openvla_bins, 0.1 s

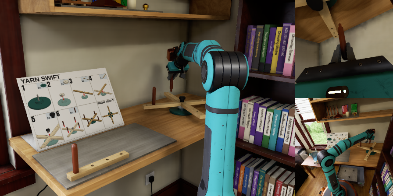R 135 -115 1473, -28 52 81, -92 10 -39, 17. Camera 481, 2 -96 -28

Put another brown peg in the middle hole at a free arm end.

129 126 148 128 131 129 0
